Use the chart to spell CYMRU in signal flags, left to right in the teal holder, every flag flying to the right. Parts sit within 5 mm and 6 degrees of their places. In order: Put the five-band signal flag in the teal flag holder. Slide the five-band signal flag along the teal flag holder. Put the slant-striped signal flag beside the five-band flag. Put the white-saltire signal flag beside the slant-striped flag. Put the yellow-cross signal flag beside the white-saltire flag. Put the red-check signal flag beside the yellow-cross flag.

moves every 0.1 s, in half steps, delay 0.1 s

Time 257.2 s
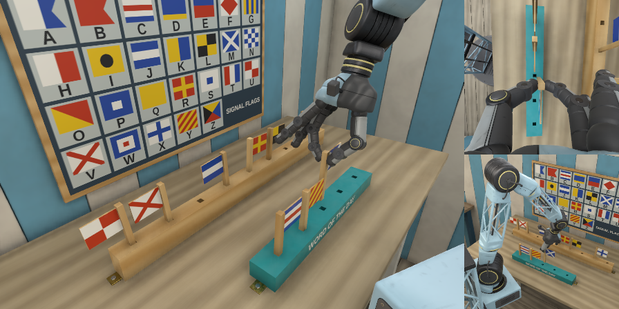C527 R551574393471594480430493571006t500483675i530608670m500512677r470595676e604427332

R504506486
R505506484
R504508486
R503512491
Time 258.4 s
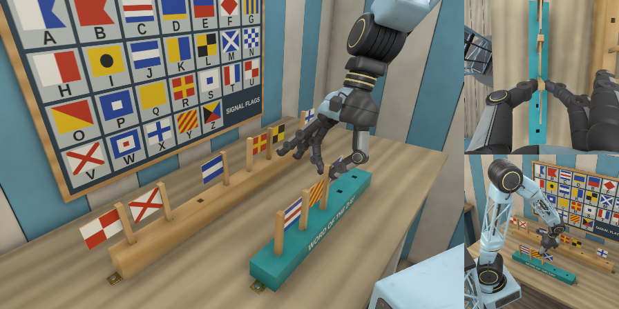C527 R552580389471594480430493571006t500483675i530608670m500512677r470595676e604428335

hold
R500510500
R500520500t500510496m500485494
R500522500t500503499m500495498
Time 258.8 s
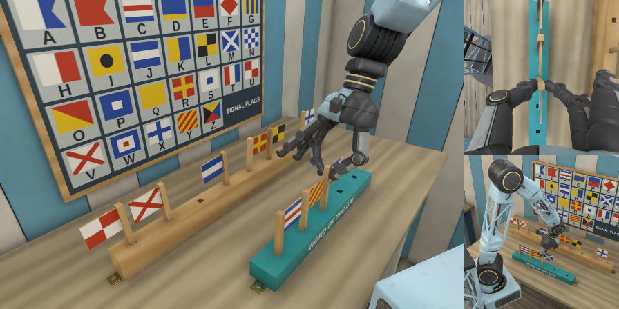C527 R552582389471594480430493571007t500483675i530608670m500512677r470595676e604428337

R500520500t500499500m500501500
R500514500
R500508500t500499500
Rt500499500m500500499
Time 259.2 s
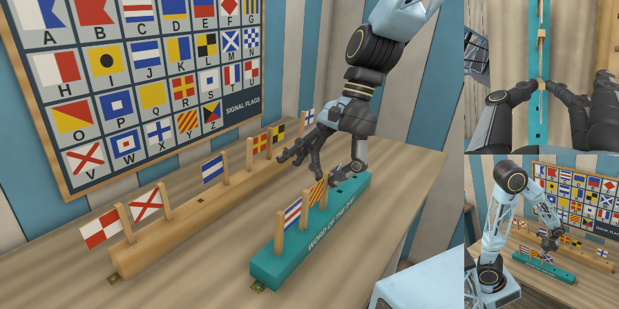C527 R552586389471594480430493571010t500481675i530608670m500515678r470595676e604429340

Rt500497500m500502500
Rt500493500i500505496m500509500r500510495
Rt500493500i500507495r500519489
Rt500495500i500513490r500520488
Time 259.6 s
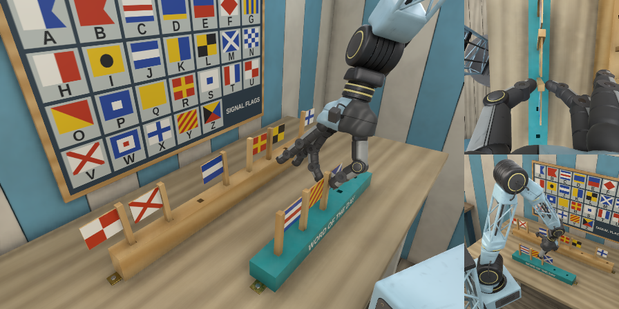C527 R552586389471594480430493571022t500476675i530609669m500521678r470603672e604429340

Rt500499500r500518488
R501490502i500509493r500511492
R501478502i500505496r500508494
R499460503i500504496r500505496
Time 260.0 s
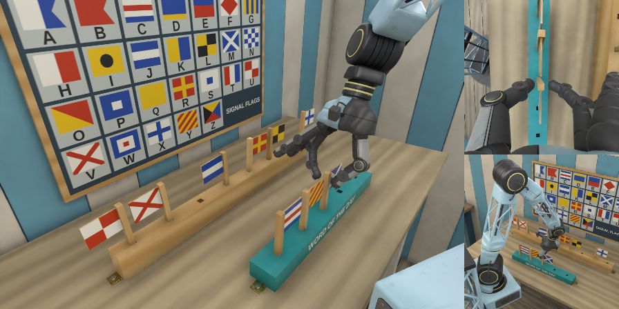C527 R552583389471594480430493571026t500474675i530621660m500523678r470622660e604428338

R495448504i500503497
R490440507t500500501i500503497
R484440516i500505496
R469448533499498503500
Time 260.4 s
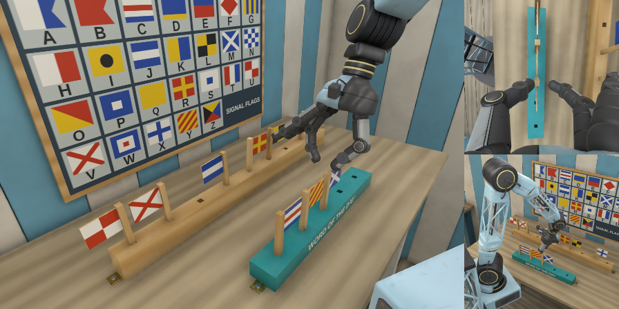C527 R550571391471594481430493571026t500474676i530622660m500523678r470625657e603426328

R451460551497498503500i500503497
R437474564497500503500
R430486571497500503500e503520581
R427492572497500503500
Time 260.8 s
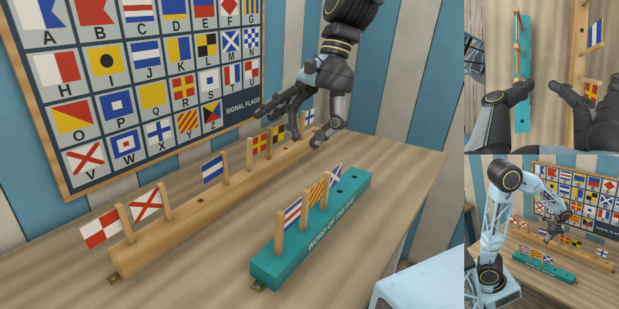C527 R537565404470593479429493570026t500474676i530625657m500523678r470625657e603429340

R428498576
R427502574499502504500
R432506568499502504500
R442512561499500503500
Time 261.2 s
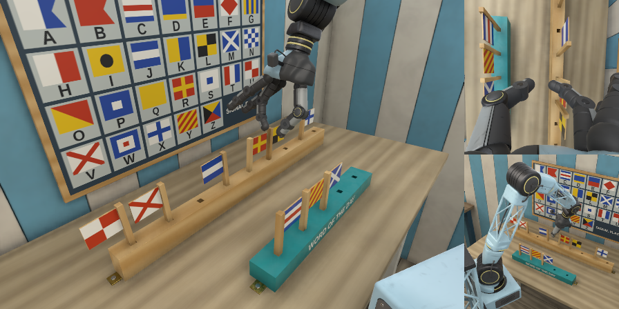C527 R521565420468592477429494571026t500474676i530625657m500523678r470625657e599436359

R451514549499500503500
R464514537
R474512525
R486510515
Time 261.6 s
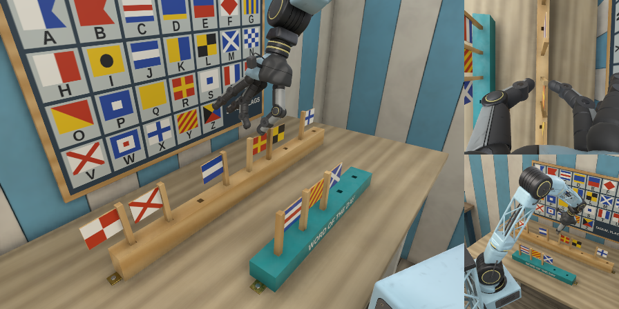C527 R513568428468592476429494571026t500474676i530625657m500523678r470625657e596442369

R492506509
hold
R500500500
hold
hold
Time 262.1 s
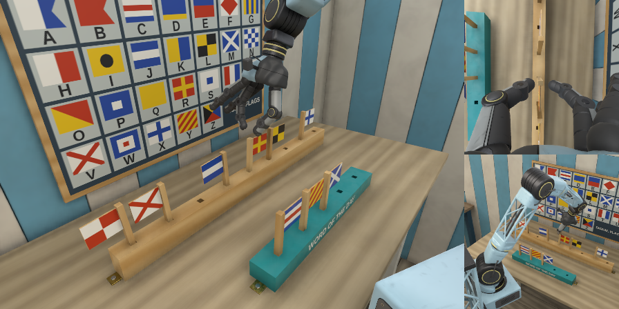C527 R511569430468592476430493571026t500474676i530625657m500523678r470625657e595443370

hold
R500510500
R500520500
R500532500
R499538498t500503500m500499501
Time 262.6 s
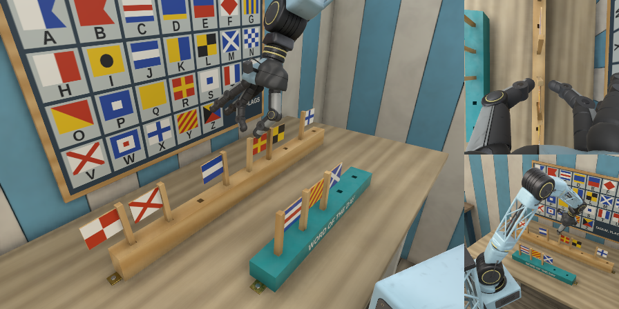C527 R511572430468592476430493571026t500474676i530625657m500523678r470625657e595444372

R499536498t500506500m500496501
R500530500
R500520500t500506500m500494500
R501512497t500506500m500494500
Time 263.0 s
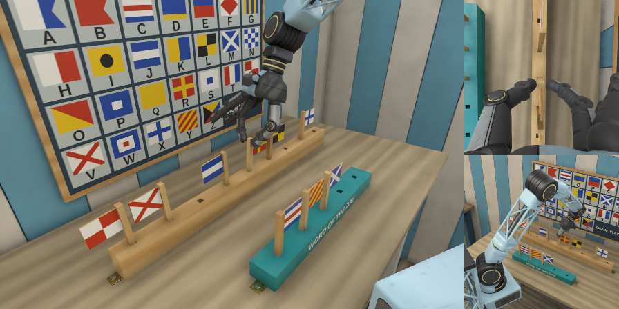C527 R511579429467591476429493571018t500479676i530625657m500520679r470625657e594446376

R501506497t500506500m500494500
Rt500506500m500494500
Rt500503499m500495498
Rt500507497i500495504m500486494r500497502
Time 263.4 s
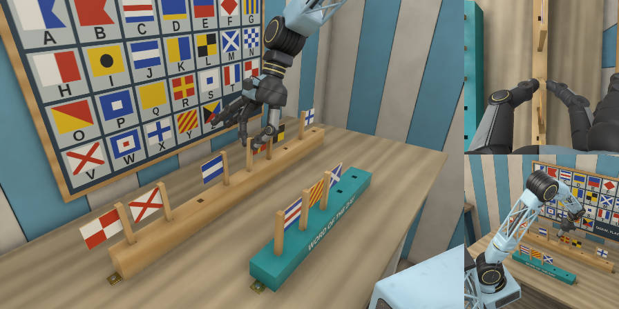C527 R511580429467591476430493571009t500484677i530625657m500516679r470625657e594446376

Rt500512494i500493506m500479490r500493506
Rt500514493i500493506m500477489r500493506
R500498500t500515493i500492506m500477489r500492506
R500488500t500514494i500492506r500492506
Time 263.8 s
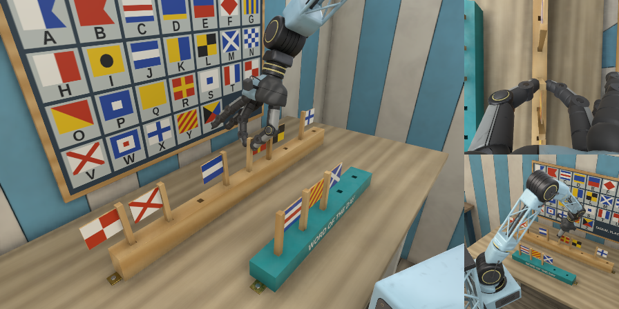C527 R511580429468592476430493571006t500485676i530618662m500515678r470618663e594446376

R501478502i500492506r500492506
R503468501i500492505r500492505
R504462499i500492505r500492505
R506458498i500492505
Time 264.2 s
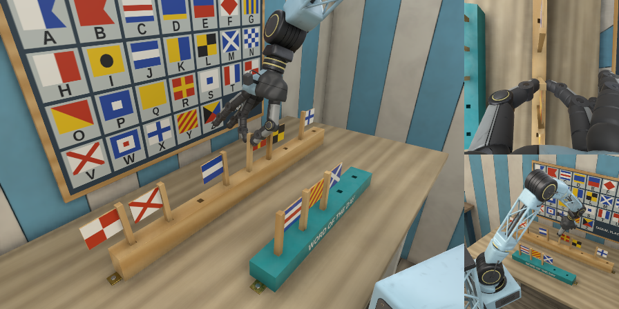C527 R512575429467592476430493571006t500485676i530608669m500515678r470608670e595444373

R509456495i500492505r500494503
R523464486
R539472473r500495503
R563484461500500500500r500495502
